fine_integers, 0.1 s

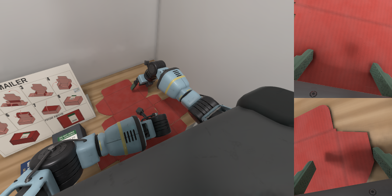R 660 -226 36, 39 31 -87, 15 -95 -27, 110. L 398 -142 18, 45 7 -89, 15 -99 0, 110. Base. Head -25 52. Camera 144 -32 615, 56 -26 -79, -42 -91 0
66027,-22596,3632,-27738,-1351,-6000,10999,39801,-14219,1791,-30139,-2210,-7242,10965,0,0,0,-4377,9060

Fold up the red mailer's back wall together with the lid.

66153,-22982,4798,-26147,-662,-5745,10955,39791,-14083,798,-30199,-2148,-7049,11000,10,6,1,-4363,9063
